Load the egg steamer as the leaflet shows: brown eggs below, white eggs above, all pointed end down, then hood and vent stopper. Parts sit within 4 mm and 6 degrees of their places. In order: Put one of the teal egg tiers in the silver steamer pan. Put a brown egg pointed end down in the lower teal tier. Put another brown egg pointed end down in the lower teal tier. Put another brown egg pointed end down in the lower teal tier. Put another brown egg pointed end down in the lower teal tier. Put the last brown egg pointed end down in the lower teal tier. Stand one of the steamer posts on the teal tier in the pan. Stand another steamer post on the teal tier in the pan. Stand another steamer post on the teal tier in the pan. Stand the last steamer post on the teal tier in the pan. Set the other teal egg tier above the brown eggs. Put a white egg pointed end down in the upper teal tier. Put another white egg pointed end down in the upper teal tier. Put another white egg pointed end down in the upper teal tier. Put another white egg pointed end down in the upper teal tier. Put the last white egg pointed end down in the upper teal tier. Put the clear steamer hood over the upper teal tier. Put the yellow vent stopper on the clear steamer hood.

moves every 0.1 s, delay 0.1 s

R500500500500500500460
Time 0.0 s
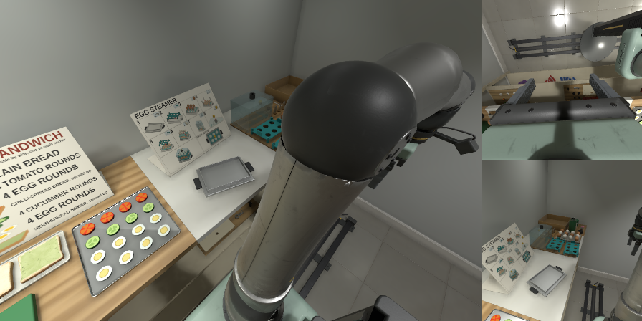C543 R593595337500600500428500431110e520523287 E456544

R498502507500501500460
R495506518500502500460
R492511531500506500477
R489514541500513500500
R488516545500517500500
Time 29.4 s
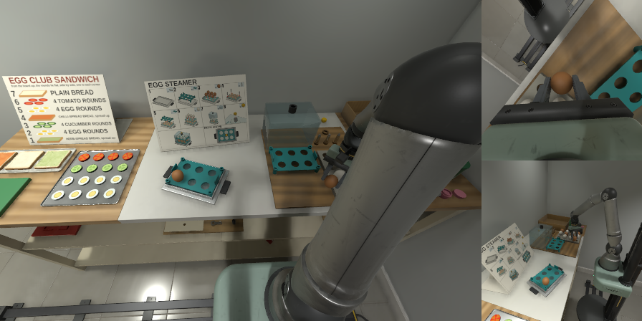C549 R571637345487598484425500566041e544525291 E498549

R448495511500496501500
R448496511500496500500
R447497510500497500500
R448497510500497501500
R448497511500496501500
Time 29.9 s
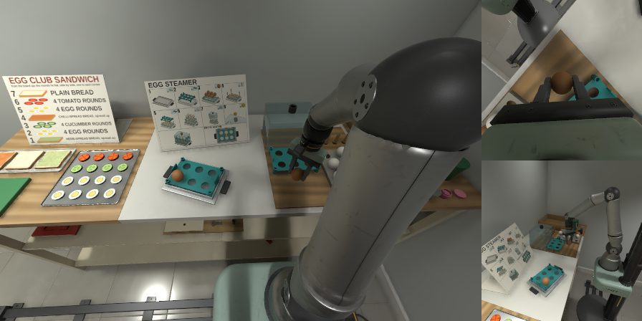C549 R542635351488598483420500560041e537524289 E498549

R448498511500497500500
R448498511500497500500
R448498511500496501500
R448498510500496501500
R447498510500497500500
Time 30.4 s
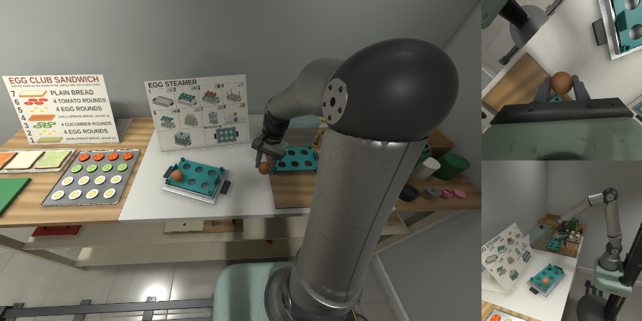C549 R513634357489598482416500555041e530525294 E498549

R447498511501497500500
R448499511501496501500
R448499511500496501500
R447499511500497500500
R447500510500497500500e483512519
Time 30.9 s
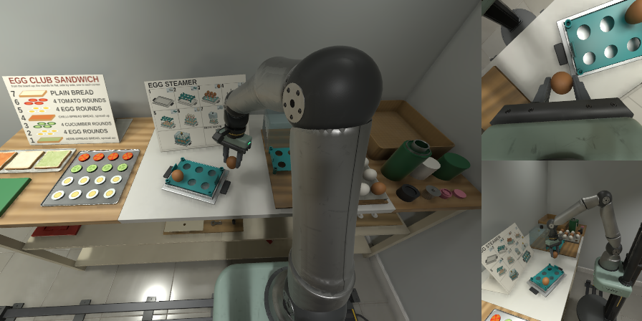C549 R484633363490598482413500549041e520530302 E498549

R448500510500497501500
R449501511500497501500
R447501510500496500500
R448503511501497500500
R451505510501498501500
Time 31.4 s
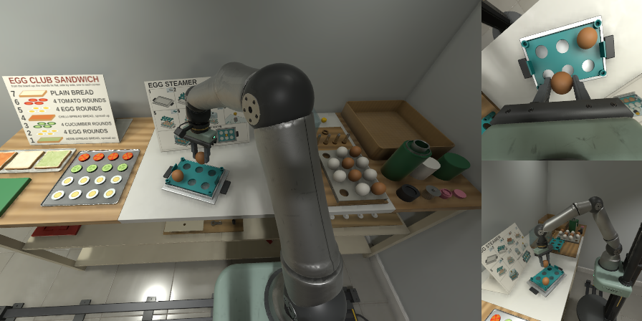C549 R455634369491598481410501543041e508539313 E498549

R462507508
R475509505500499500500
R488506503
hold
hold
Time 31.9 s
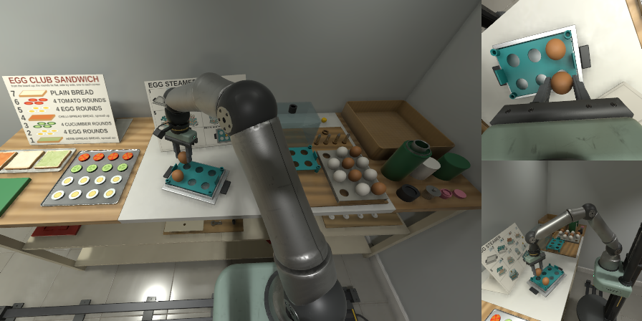C549 R442637371492598481409500542041e501546318 E498549

hold
hold
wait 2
R500507499
R500514499
R499516500
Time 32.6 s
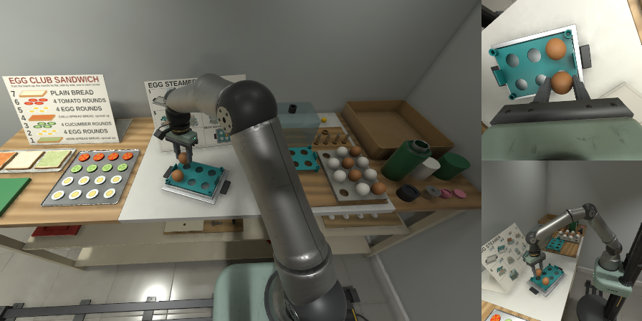C549 R442640371491598481409500542041e500546318 E498549

R500515500
R500512500
R500508500
R500504500
hold
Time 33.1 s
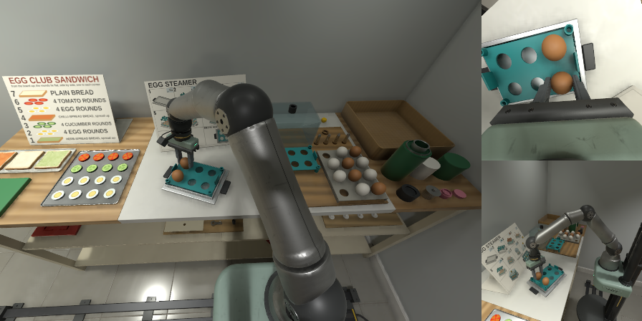C549 R442646371491598481409500542041e499548320 E498549

hold
R500500500500500501510
hold
hold
hold
R500498500
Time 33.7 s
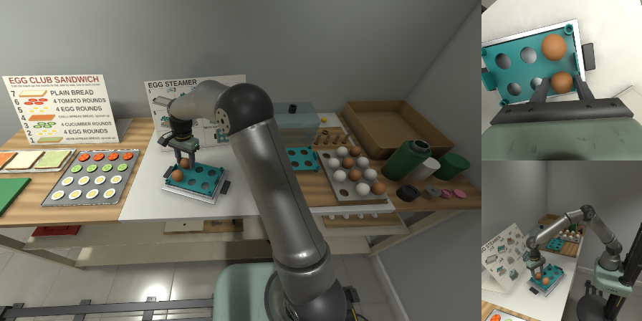C549 R442646371491598481409499542051e500548320 E498549

R500488500
R502478500
R512471500500499500500
R525470500500497500500
R538475500501493500500
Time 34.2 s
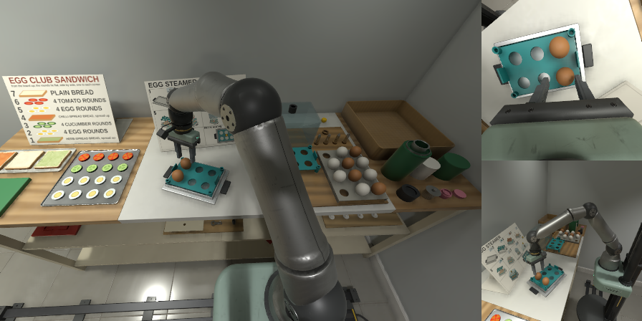C549 R448634371491598481408499540051e504543316 E498549

R547483500502490500500
R552489501502489500500
R554492501502488500500
R553494500502487500500
R553496500502487500500
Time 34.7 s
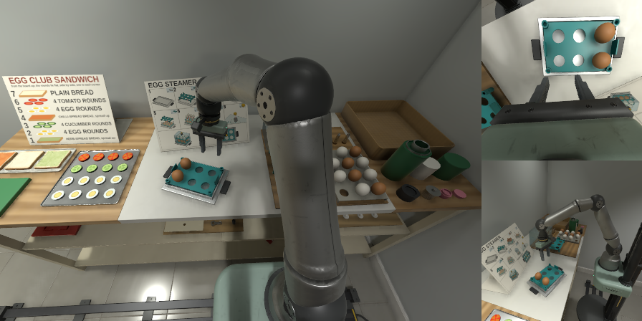C549 R476628371494598484402497519051e519533308 E498549

R554498501502487500500
R554499501502488500500
R553499500502488500500
R553500501502487500500
R554501501502487500500
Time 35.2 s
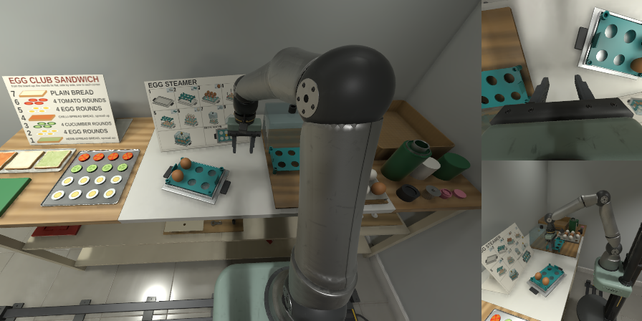C549 R506627372497599487400496494051e529528301 E498549

R554501500502488500500
R553501500502488500500
R553502501502488500500
R554503501503487500500
R553503501503487500500
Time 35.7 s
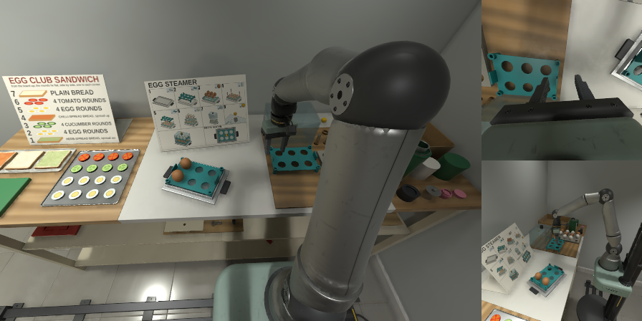C549 R536628372499600491405496470051e538527297 E498549

R553502501502488500500
R553503501502488500500
R553503501502487500500
R553503501502487500500
R553504500503488500500
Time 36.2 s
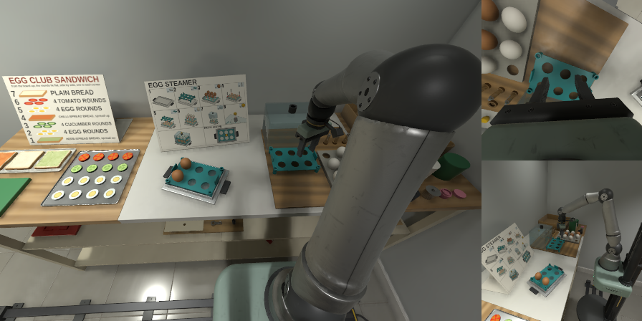C549 R566630372499600495415497448051e547528298 E498549

R553504500503488500500
R553505501502488500500
R553506501502488500500
R552507500502489500500
R549508500502492500500
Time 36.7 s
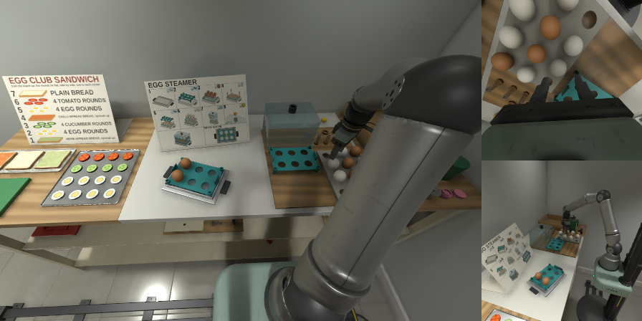C549 R595633372499600499429499430051e559532302 E498549

R538510501501496500500
R525510500
R512506500501499499500
hold
hold
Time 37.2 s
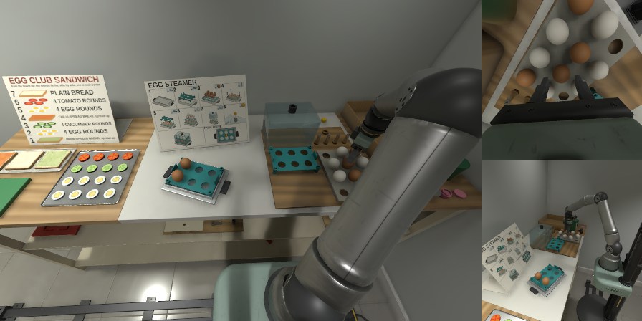C549 R608636372500600500432500427051e565536304 E498549

hold
hold
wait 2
R500511500
R500521501
R500522501
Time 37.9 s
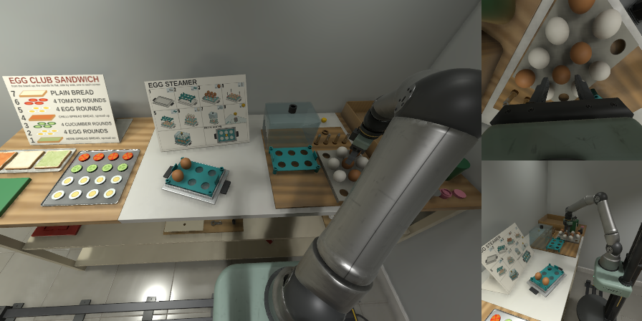C549 R607641372500600500432500427051e566537306 E498549

R500518500
R500513500
R500508500
R500504500
hold
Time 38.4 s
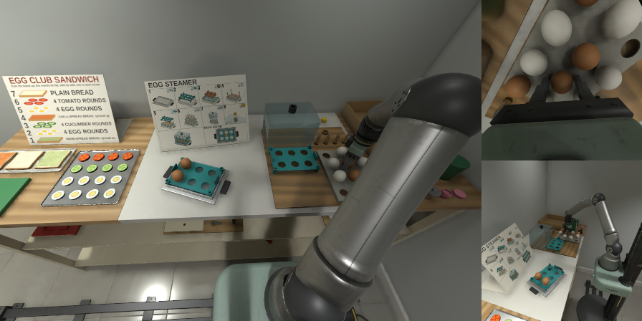C549 R607647373500600500432500427051e568539308 E498549

hold
R500500500499500500487
hold
R500500500
hold
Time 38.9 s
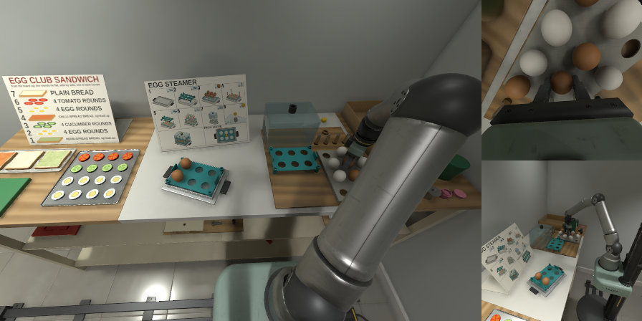C549 R607647373500600500432500427041e568539308 E498549

R500498500
R500488500
R498477500
R492468498
R483463498
R470466496
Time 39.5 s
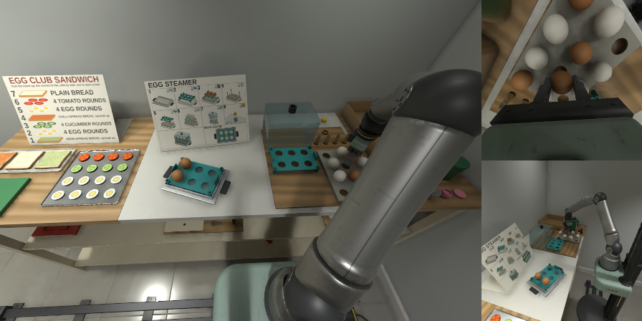C549 R605636372500600500432500427041e563534303 E498549

R460473495
R453480494
R450486494
R449491493500499500500
R449494493
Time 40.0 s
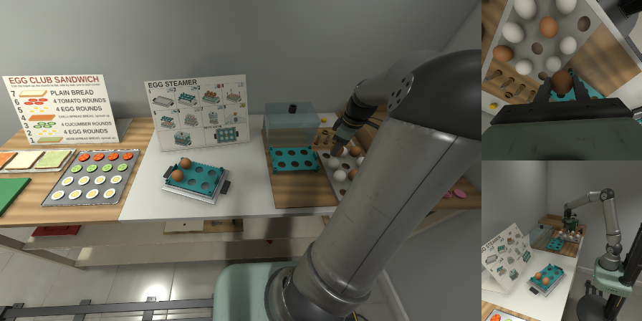C549 R581624369500600500432500427041e549526292 E498549

R449497493
R448499493
R448500493
R449501493500499501500
R448502494
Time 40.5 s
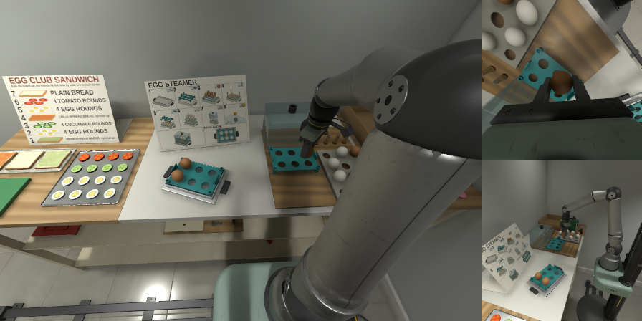C549 R552623365500600500433500426041e540523285 E498549

R448503494
R448503493
R449504493500499500500
R449505493
R448505493
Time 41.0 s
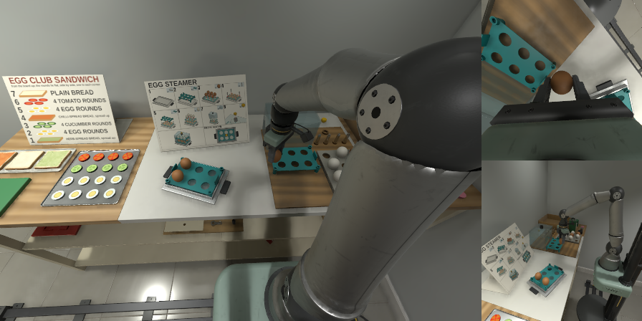C549 R523625362500600500434500425041e534522284 E498549

R448505493
R449505494
R449505494499499501500
R448506493
R448506493500499500500
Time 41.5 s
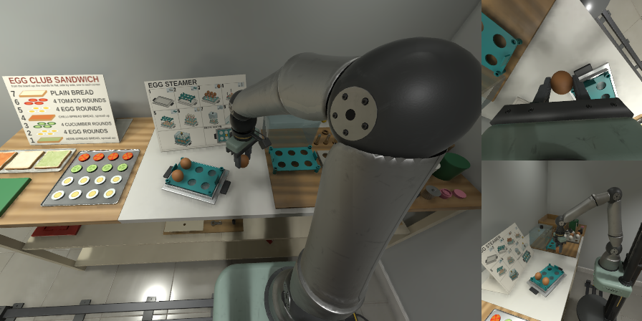C549 R494628358500600499434500425041e529524289 E498549

R449506493
R449507494e486508519
R449508494e485510520
R450510493
R452511493500499501500
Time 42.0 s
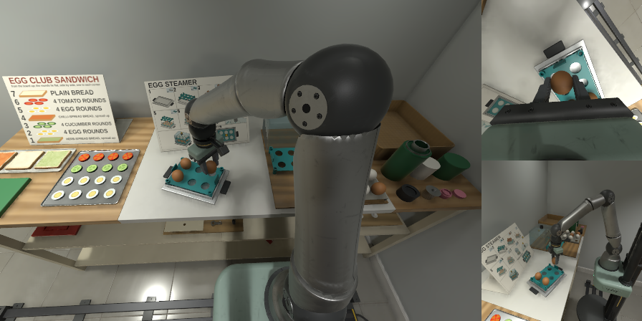C549 R466632354500600500435500424041e519529300 E498549

R463511495
R476511497
R489506499
R497502500
hold
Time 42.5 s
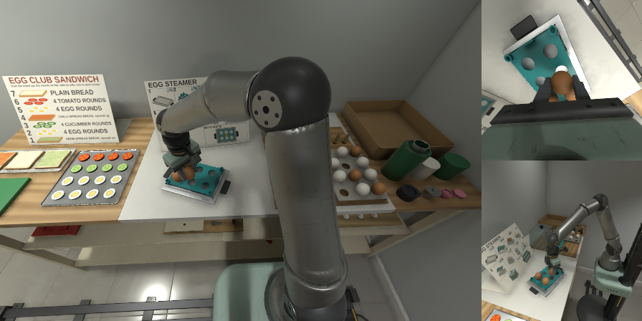C549 R451637352500600499435499424041e513533305 E498549

hold
hold
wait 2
R501507500
R501515500
R500517500
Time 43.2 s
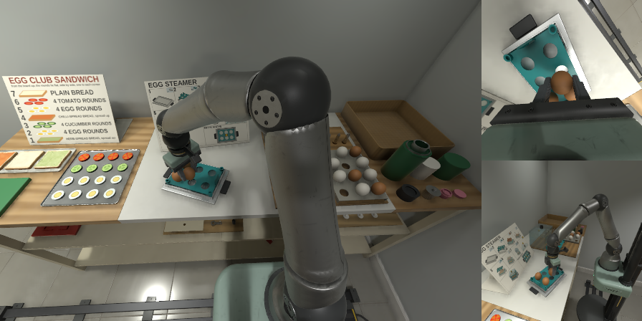C549 R451639352500600500436499424041e512533306 E498549

R500514500
R500511500
R500509500
hold
hold
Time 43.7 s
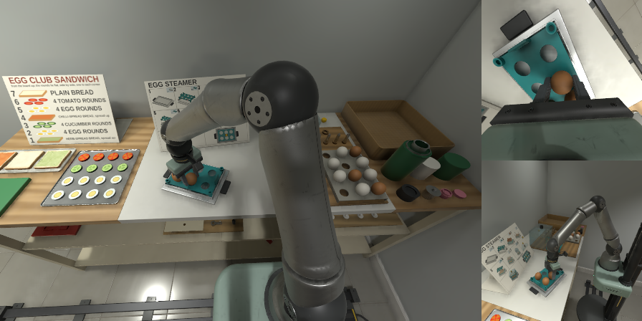C549 R451646352500600499436499424041e511535308 E498549

hold
R500500500500500500510
hold
hold
hold
